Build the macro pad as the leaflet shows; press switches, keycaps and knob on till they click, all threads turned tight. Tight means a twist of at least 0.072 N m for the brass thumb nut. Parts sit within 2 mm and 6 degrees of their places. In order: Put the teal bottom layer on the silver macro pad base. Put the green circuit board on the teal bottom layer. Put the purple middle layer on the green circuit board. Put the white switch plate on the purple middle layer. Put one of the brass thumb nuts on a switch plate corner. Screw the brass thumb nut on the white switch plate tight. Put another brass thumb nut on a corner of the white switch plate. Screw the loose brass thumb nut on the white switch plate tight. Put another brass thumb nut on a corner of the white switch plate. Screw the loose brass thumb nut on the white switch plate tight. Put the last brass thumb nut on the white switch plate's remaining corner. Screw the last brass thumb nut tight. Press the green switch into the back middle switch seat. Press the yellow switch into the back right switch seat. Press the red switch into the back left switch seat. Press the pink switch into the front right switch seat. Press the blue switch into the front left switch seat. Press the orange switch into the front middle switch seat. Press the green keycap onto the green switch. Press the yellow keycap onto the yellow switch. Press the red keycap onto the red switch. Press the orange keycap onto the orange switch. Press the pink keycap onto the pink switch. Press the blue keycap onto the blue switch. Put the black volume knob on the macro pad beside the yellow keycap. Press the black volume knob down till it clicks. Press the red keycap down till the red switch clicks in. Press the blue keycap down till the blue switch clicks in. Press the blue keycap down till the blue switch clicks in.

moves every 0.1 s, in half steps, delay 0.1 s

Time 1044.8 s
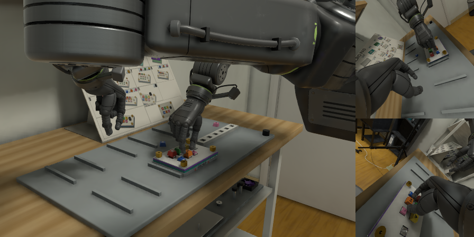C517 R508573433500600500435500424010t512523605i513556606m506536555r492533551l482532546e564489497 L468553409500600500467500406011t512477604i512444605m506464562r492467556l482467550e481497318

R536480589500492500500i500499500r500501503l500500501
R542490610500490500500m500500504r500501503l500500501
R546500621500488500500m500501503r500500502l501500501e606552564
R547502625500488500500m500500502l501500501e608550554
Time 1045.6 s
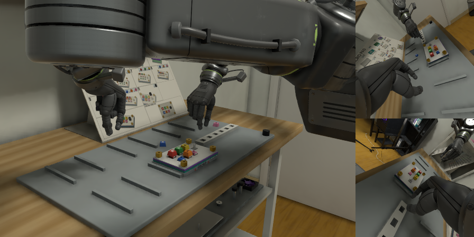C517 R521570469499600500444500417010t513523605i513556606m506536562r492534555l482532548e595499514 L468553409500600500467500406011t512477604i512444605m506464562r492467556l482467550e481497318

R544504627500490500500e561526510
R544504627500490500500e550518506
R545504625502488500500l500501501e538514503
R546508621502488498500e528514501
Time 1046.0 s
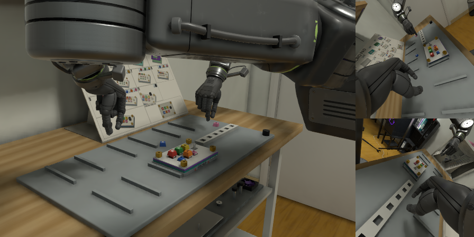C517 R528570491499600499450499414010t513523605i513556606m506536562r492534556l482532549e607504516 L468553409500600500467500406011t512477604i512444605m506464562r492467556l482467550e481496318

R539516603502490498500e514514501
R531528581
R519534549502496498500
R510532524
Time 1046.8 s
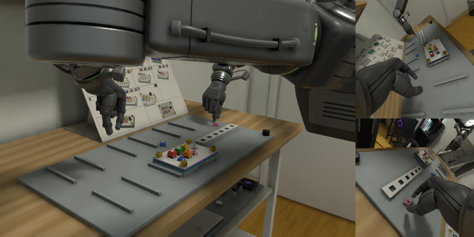C517 R535577510500600500455500411010t513523605i513556606m506536562r492534556l482533550e611508516 L468553409500600500467500406011t512477604i512444605m506464562r492467556l482467550e481497318

hold
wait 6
R502512498
R501522496498500500500
R501528496
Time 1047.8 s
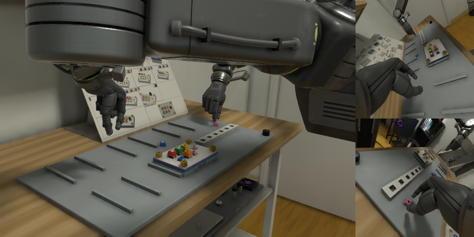C517 R535578510500600500455500411010t513523605i513556606m506536562r492534556l482533550e611508516 L468553409500600500467500406011t512477604i512444605m506464562r492467556l482467550e481497318

R500522498
hold
hold
R502500498
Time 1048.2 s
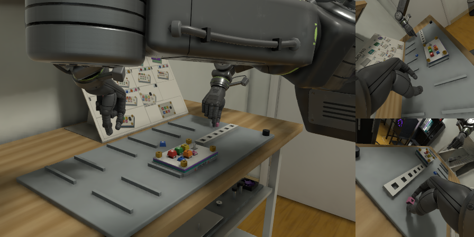C517 R535582509500600500455500411010t513523605i513555606m506536562r492534556l482533550e609511516 L468553409500600500467500406011t512477604i512444605m506464562r492467556l482467550e481497318

Ri500500499
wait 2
Rt500506500i500496500
Ri500497501
Ri500497501
Rt500507499i500495500
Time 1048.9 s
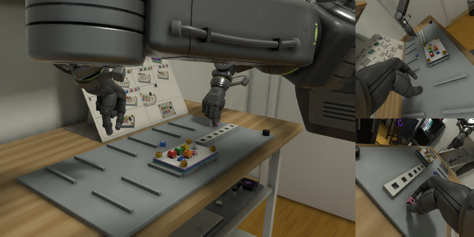C517 R535582509500600500455500411007t512525605i513553605m506536562r492534556l482533550e610511516 L468553409500600500467500406011t512477604i512444605m506464562r492467556l482467550e481497318

Rt500502500
Rt501506498i501494498
Rt501510496i502490496m500500498r500500498l500500498
Rt501514495i502487495m500500497
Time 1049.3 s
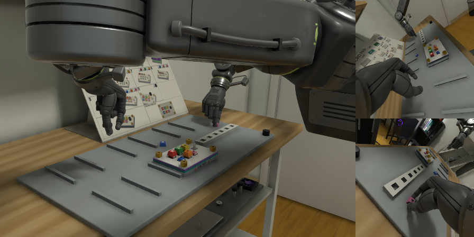C517 R535582509500600500455500411004t512527605i513551606m506536562r492534556l482533550e609511516 L468553409500600500467500406011t512477604i512444605m506464562r492467556l482467550e481497318

Rr500500497l501500498
Rt501513496m500500497l501501498
Rm500500497r499500498
Rr499500498l500500498
Rm500500497r500500498l500500498
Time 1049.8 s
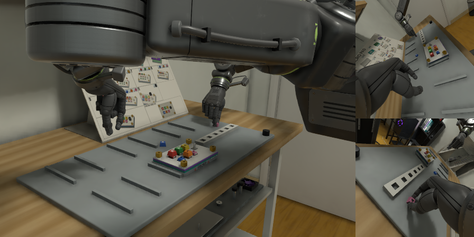C517 R535582509500600500455500411003t512528604i513551605m506537558r492534552l483534547e609511516 L468553409500600500467500406011t512477604i512444605m506464562r492467556l482467550e481497318

hold
Rm500500498r500500498l501499500
Rl501499500
hold
Rl501499500
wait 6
R502494500
R502486500
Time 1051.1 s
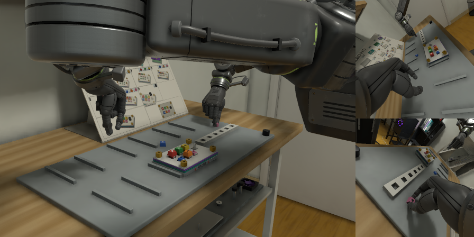C517 R535582509500600500455500411003t512528604i513551605m506537555r492534549l483532545e609511516 L468553409500600500467500406011t512477604i512444605m506464562r492467556l482467550e481497318

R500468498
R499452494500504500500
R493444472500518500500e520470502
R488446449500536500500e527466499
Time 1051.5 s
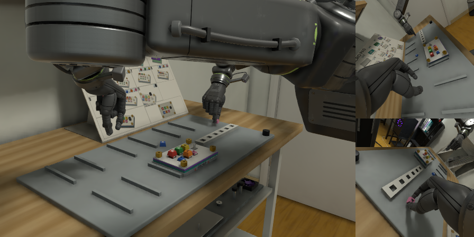C517 R535578509500600500454500411003t512528604i513551605m506537555r492534549l483532545e611509516 L468553409500600500467500406011t512477604i512444605m506464562r492467556l482467550e481497318

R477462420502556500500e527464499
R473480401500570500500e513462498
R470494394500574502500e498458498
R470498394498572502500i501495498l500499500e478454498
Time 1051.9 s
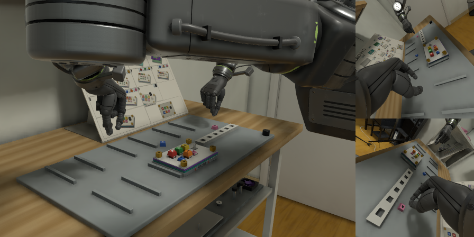C517 R531571498501600501431502427000t513535603i514544603m506537555r492534549l483532545e615503516 L468553409500600500467500406011t512477604i512444605m506464562r492467556l482467550e481497318

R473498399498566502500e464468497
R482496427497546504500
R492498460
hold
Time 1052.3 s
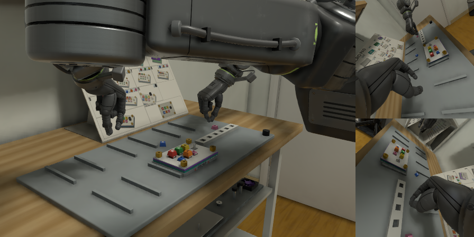C517 R526571482501600501409501459000t513535603i514544603m506537555r492534549l483531545e610497516 L468554409500600500467500406011t512477604i512444605m506464562r492467556l482467550e481497318

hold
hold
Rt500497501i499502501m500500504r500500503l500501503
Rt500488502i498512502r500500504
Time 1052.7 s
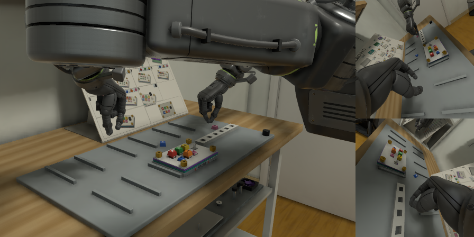C517 R526571480500600500408500462000t513535603i514544603m506537555r492534549l482531545e610497516 L468553409500600500467500406011t512477604i512444605m506464562r492467556l482467550e481497318

hold
Rm499500502
Rm499500502r500500502l500500501
Rl500500501
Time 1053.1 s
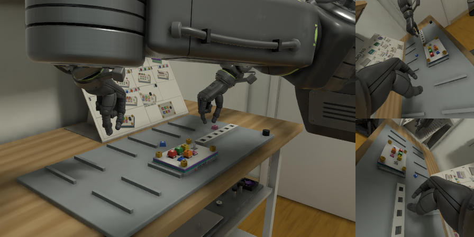C517 R526571480500600500408500462008t513525604i513555605m506536559r492534553l482532548e610497516 L468553409500600500467500406011t512477604i512444605m506464562r492467556l482467550e481497318

Rm500500502r500500502
Rm500500502l500501501
R502498498
R502492498
R502486498
R502476498
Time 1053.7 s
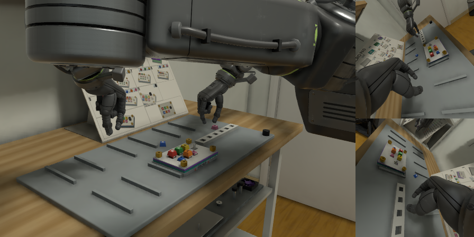C517 R526571480500600500408500462010t513523605i513556605m505536562r492534555l482533550e610497516 L468553409500600500467500406011t512477604i512444605m506464562r492467556l482467550e481497318

R502470498
R502474498
hold
hold
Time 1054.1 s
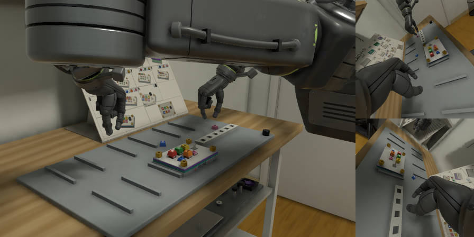C517 R526567480500600500408500462010t513523605i513556605m505536562r492534555l482533550e611495516 L468553409500600500467500406011t512477604i512444605m506464562r492467556l482467550e481497318

hold
hold
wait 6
R504504511500492500500
R510510524500484500500
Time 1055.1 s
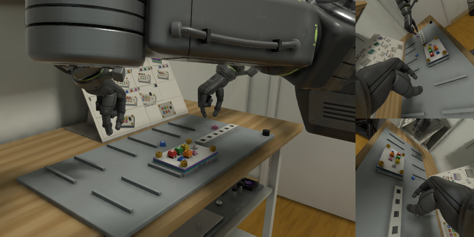C517 R526566480500600500408500462010t513523605i513556605m505536562r492534555l482533550e612495516 L468553409500600500467500406011t512477604i512444605m506464562r492467556l482467550e481497318

R515518546500470500500
R521526561502458500500
R526532576502448500500
R527534581500442500500
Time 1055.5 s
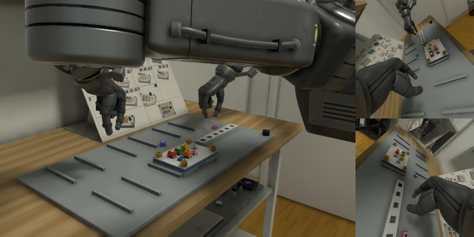C517 R528569487500600501414501449010t513523605i513556605m505536562r492534555l482533550e614498516 L468553409500600500467500406011t512477604i512444605m506464562r492467556l482467550e481497318

R525530572500446502500
R520528555500456502500
R513524535500472500500
R508522520502484500500
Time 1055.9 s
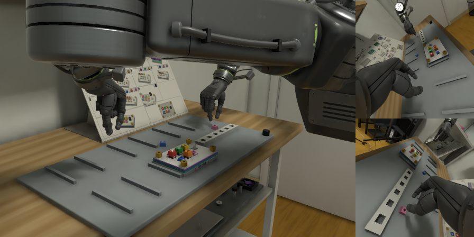C517 R532574499500600500434500425010t513523605i513556605m505536562r492534555l482533550e615506516 L468553409500600500467500406011t512477604i512444605m506464562r492467556l482467550e481497318

R506514509
hold
hold
hold
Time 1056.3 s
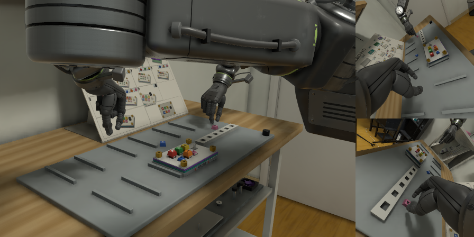C517 R533577502500600501440500420010t513523605i513556605m505536562r492534555l482533550e614508516 L468553409500600500467500406011t512477604i512444605m506464562r492467556l482467550e481497318

hold
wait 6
R500512500500498500500e490502500
R500524500498496498500e486504499
R500528498
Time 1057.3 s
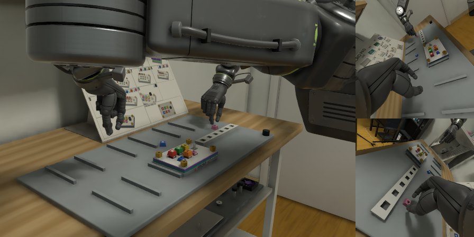C517 R533578502500600501440500420010t513523605i513556605m505536562r492534555l482533550e614508516 L468553409500600500467500406011t512477604i512444605m506464562r492467556l482467550e481497318

R502522498
R502512498
hold
hold
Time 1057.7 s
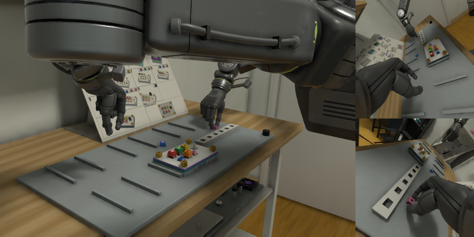C517 R533582502501600500441501419010t513523605i513556605m505536562r492534555l482533550e612509516 L468553409500600500467500406011t512477604i512444605m506464562r492467556l482467550e481497318

hold
Rt500505500i500495500
hold
Rt500505500i501495500
Rt500505500i501495500
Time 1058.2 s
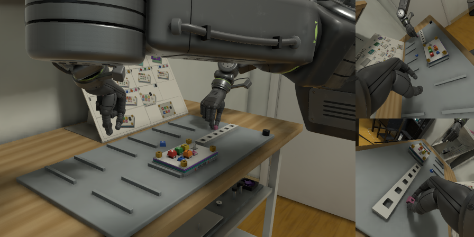C517 R533582502501600500441501419005t513527605i513553606m505536562r492534555l482533550e612509516 L468553409500600500467500406011t512477604i512444605m506464562r492467556l482467550e481497318

Rt500503499i500496499
Rt501508497i501492497m500500498r500500498l500500499
Rt501512495i502488495m500500497l501500498
Rt501512496i502489496r500500497
Rt501512496m500500497l501500498
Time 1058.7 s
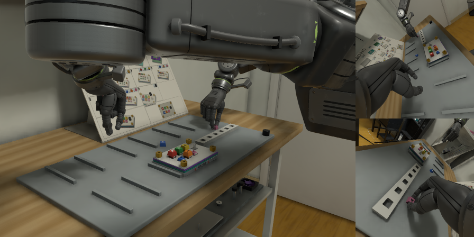C517 R533582502501600500441501419003t513528604i513550605m505537560r492534554l482533549e612509516 L468553409500600500467500406011t512477604i512444605m506464562r492467556l482467550e481497318

Rm500500497r500500498l500500498
Rr500500498
Rm500500497r500500498l500500498
hold
Rm500500498r500500498l500501498
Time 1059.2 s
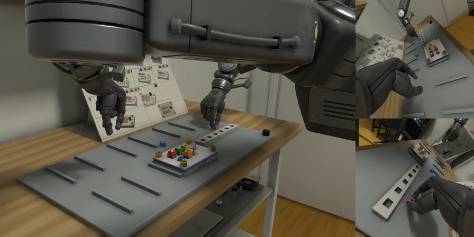C517 R533582502501600500441501419003t513528604i513550605m505537556r492534551l482533546e612509516 L468553409500600500467500406011t512477604i512444605m506464562r492467556l482467550e481497318

Rm500500498l501499500
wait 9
R502494498
R502486498
R500466498
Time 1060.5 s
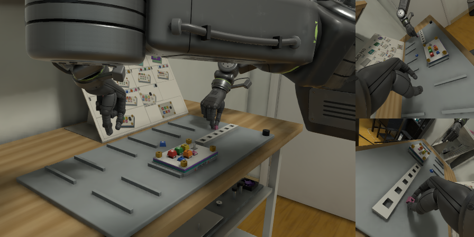C517 R533582502501600500441501419003t513528604i513550605m505537554r492533549l483532545e612509516 L468553409500600500467500406011t512477604i512444605m506464562r492467556l482467550e481497318

R499450494502504500500
R491444472502522500500
R484450444502540500500e515462499
R475466418500558500500e502452498
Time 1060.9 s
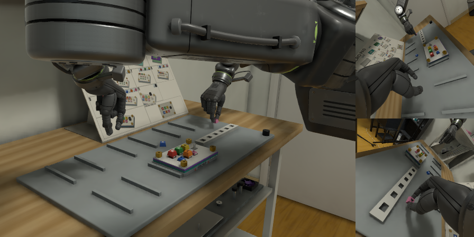C517 R532575501501600501438501422003t513528604i513550605m505537554r492533549l483532545e614506516 L468553409500600500467500406011t512477604i512444605m506464562r492467556l482467550e481497318

R472482403500568502500e480446496
R471492397498572502500e462456495
R472496395498570502500e457486500
R472498393498572502500
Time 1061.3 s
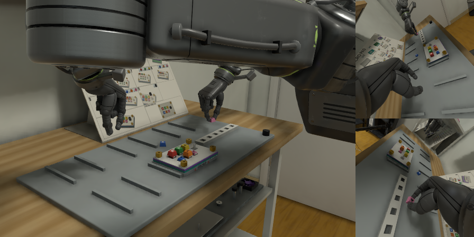C517 R528571486502600502414503450003t513528604i513550605m505537554r492533549l483532545e612497516 L468553409500600500467500406011t512477604i512444605m506464562r492467556l482467550e481497318

R467498390497578504500
R463498387499584506500
R460496384499588506500e361554469
R460494382501588506500e328528444
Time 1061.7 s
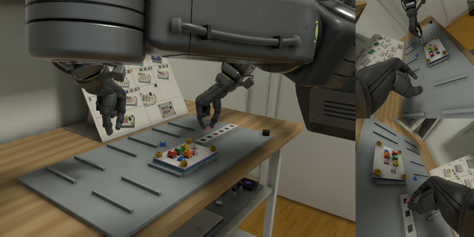C517 R522571467503600501400503491003t513528604i513550605m505537554r492533549l483532545e600503515 L468553409500600500467500406011t512477604i512444605m506464562r492467556l482467550e481497318

R462496382499586504500e311494414
R467498388502580502500e307436383
R472500405502568502500e332406361
R479504429504554503500e375408369
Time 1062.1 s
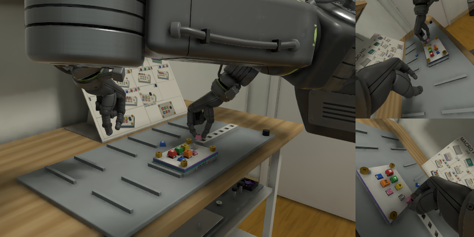C517 R515571447501600499408501540003t513528604i513550605m505537554r492533549l483532545e569503503 L468553409500600500467500406011t512477604i512444605m506464562r492467556l482467550e481497318

R488508455502536502500e425442406
R495512475500522500500e457474439
R500508490500510500500e479492469
Re492500488
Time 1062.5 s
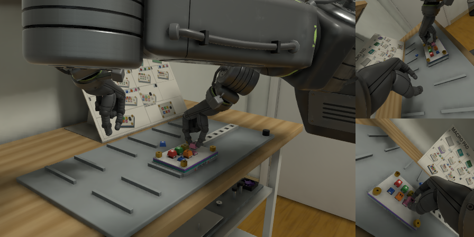C517 R512572437500600500421500562003t513528604i513550605m505537554r492533549l483532545e552491485 L468553408500600500467500406011t512477604i512444605m506464562r492467556l482467550e481497318

hold
hold
hold
hold
hold
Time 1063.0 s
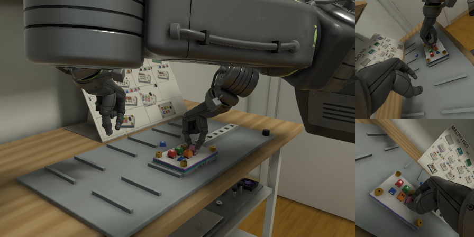C517 R512573437500600500422500563003t513528604i513550605m505537554r492533549l483532545e551491484 L468553409500600500467500406011t512477604i512444605m506464562r492467556l482467550e481497318

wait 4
R502500500500502500500
R504502501500504500500e496492491
R504504501500506500500e494486489
Re494482487
R502502500e495482485
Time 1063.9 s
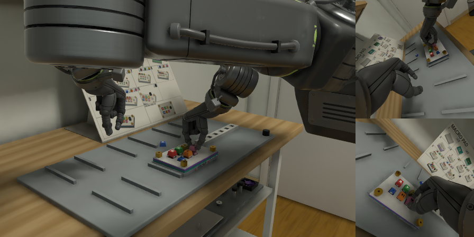C517 R512573437500600500424500565003t513528604i513550605m505537554r492533549l483532545e551490483 L468553409500600500467500406011t512477604i512444605m506464562r492467556l482467550e481497318

R502504500e495482485
Re495482485
R502504500e495484485
Re496486487
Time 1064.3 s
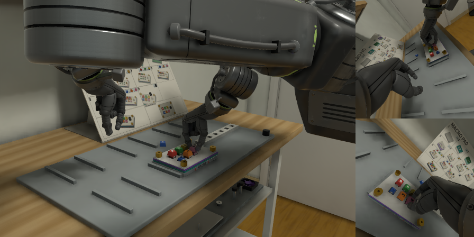C517 R512574437500600500424500565003t513528604i513551605m505537554r492533549l483532545e550487480 L468553409500600500467500406011t512477604i512444605m506464562r492467556l482467550e481497318

R504502501
hold
hold
hold
